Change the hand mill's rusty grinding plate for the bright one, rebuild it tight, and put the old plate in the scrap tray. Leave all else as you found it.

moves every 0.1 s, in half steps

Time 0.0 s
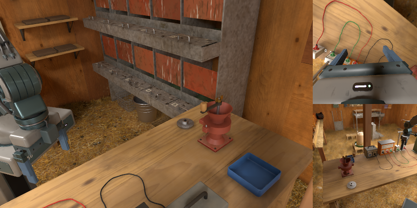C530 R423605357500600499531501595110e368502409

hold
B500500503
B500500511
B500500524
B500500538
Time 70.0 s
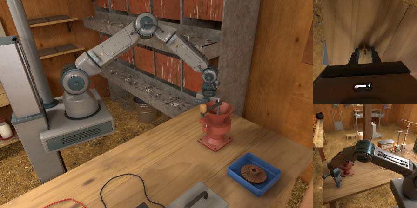C530 R553660484500600500584499446034e484548501

R500506500
hold
R500500500500500500466
R500500500
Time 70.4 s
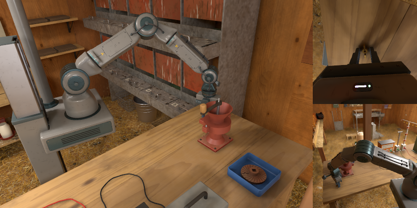C530 R554660484500600500584499446016e485549501

hold
hold
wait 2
R500490500
R500476500
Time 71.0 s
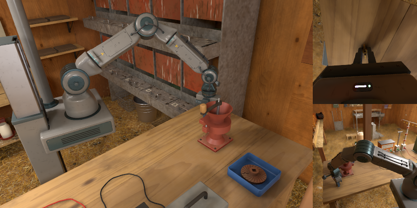C530 R553660484500600500584499446015e484549501

R500444500500496500500
R500414500500494500500
R501392494500490500500
R500386484500486500500
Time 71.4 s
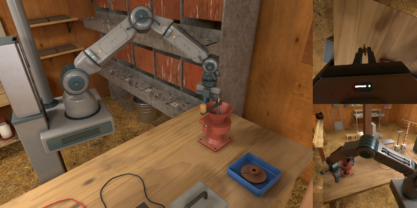C530 R553644484501600500586499450015e479540501

R501390462500482500500
R500396438500482500500
R500408418500482500500
R501416409500482500500
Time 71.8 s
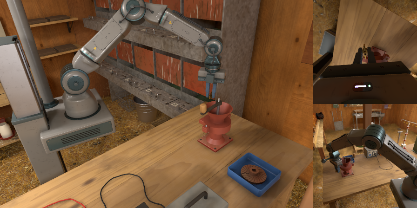C530 R553623473501600500592499461015e474530493

R501424404499484502500
R500426402499484502500
R500428402500484500500
R500430406500484500500
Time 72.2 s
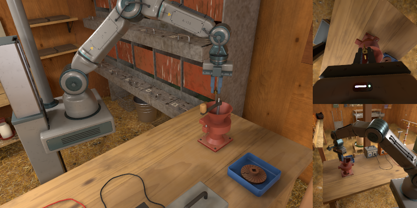C530 R553608453500600499596499472015e473526482

R500448422500486500500
R500474443500490500500
R500508468
R501530487500498500500
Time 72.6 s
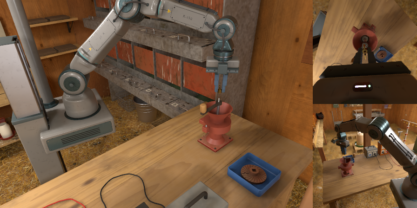C530 R553601440501600500598499479015e474526475

R501528498
hold
hold
hold
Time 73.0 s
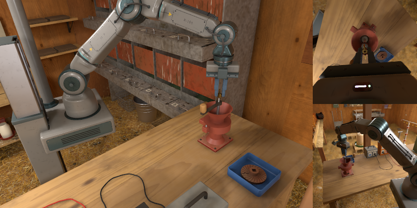C530 R553605440501600500598499479015e475527475

R499508502
R499516502
R499520502
R500518500
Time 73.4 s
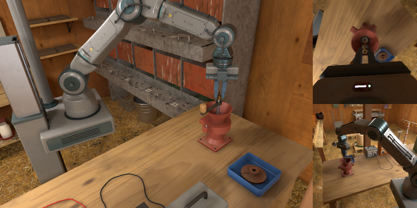C530 R553608440500600500598500479015e475528475

R500516500
R500512500
R500508500
hold
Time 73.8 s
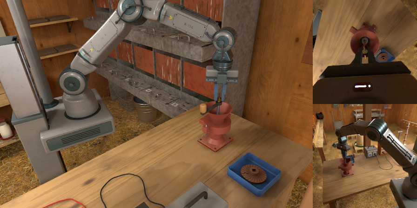C530 R553610440501600500598499479015e475528475

hold
R500502500500538500500
R500502500500578500500
R500502500500598500500
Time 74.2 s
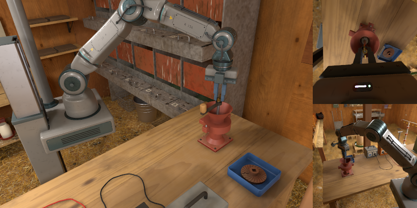C530 R553610440501600500586499448015e476529477

R498502499500600500500
R498502499500600500500e513516530
R498502499499596502531
R498502499499562502500
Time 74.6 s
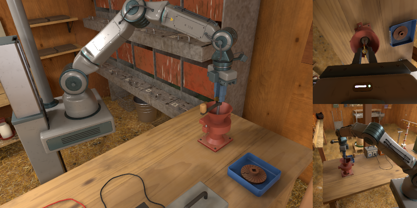C530 R553610440500600499536499407035e478532483

R500502500500526500500
hold
R503500499
R515500497500494500500
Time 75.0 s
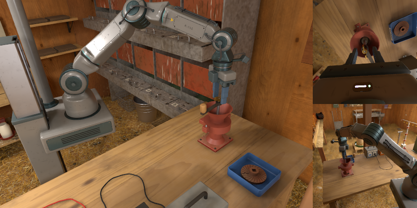C530 R554610440501600499531499405046e478532483

R532500493500490500500
R544500488500486500500
R543500481500486500500
R529500468500486500500
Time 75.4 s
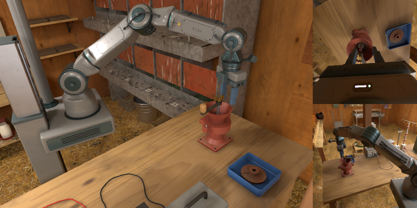C530 R562610437500600499540499408046e483538479

R513500461500486500500
R491500456500486500500
R471500458500486500500
R456500473500486500500
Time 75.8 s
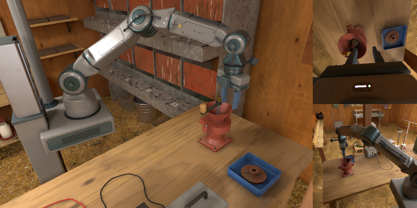C530 R559610430500600500549500413046e484539473

R450498488498486499500
R456500509500486500500
R468498528500486500500
R488500542500486500500
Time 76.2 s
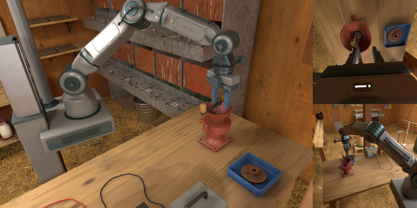C530 R552610431501600500556499417045e479532476

R507500550500486500500
R527500550499486502500
R543500542499486502500
R553500525500486500500
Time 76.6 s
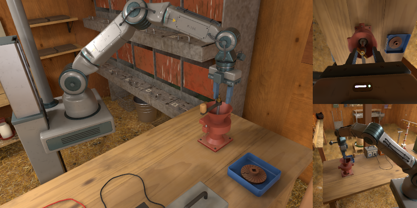C530 R557610440500600499565499424046e479533480

R551500503503486499500
R540502481503486499500
R526502466500486500500
R506500457498486499500
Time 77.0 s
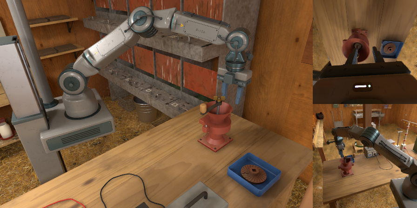C530 R564610437500600499573500431046e485540475

R487500454500486500500
R468500459501486498500
R457500471500486500500
R455498491498486499500
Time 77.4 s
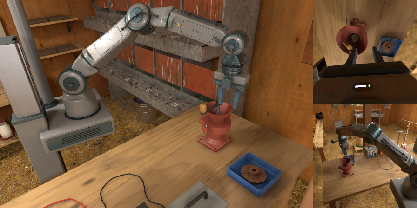C530 R558611430500600500579499438046e482537472

R461498512500486500500
R475500536500486500500
R489500549499486502500
R510500556499486502500
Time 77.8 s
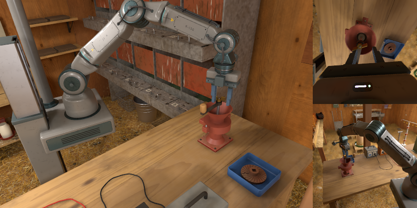C530 R554611436501600499584499446046e478531476

R527500554500486500500
R541500541502486501500
R546500524502486501500
R543500497500486500500
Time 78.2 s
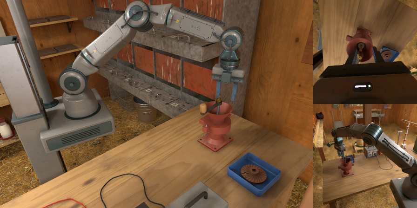C530 R562610443500600499589500455046e481535477

R536500477501486498500
R520500461501486498500
R502502451500486500500
R484500452500486500500
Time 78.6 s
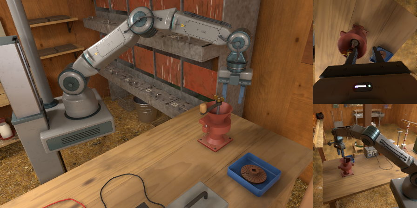C530 R565611437500600500593500463046e484540472

R470500460500486500500
R460500477500486500500
R457500499500486500500
R465498526498486499500
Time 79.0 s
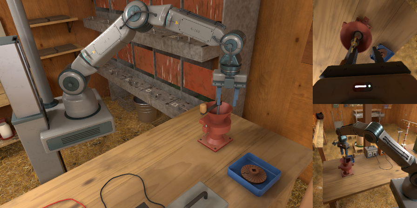C530 R557611432501600500596499473046e481534471

R474498543500486500500
R492498555499486502500
R507500557499486502500
R526500551500486500500
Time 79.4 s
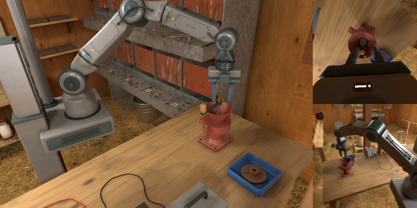C530 R556611442501600499599499483046e477530476

R536500538502486501500
R542500512502486501500
R542502491500486500500
R533502470501486498500
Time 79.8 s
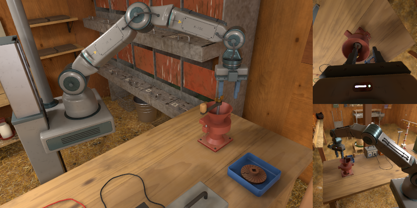C530 R564611445500600499600500493046e482536475

R520502456501486498500
R500500447501488498500
R485500450500486500500
R471498463500486500500
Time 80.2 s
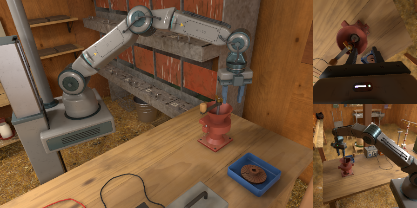C530 R564611436500600500600500502046e483538469

R461500483500486500500
R457498510498486499500
R459500532497486501500
R474498550499486502500
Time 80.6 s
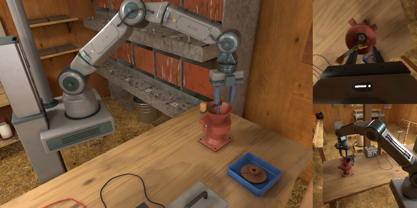C530 R556611438501600499599499512046e478531471

R488498550500486500500
R491500525
R485500494
R488500480
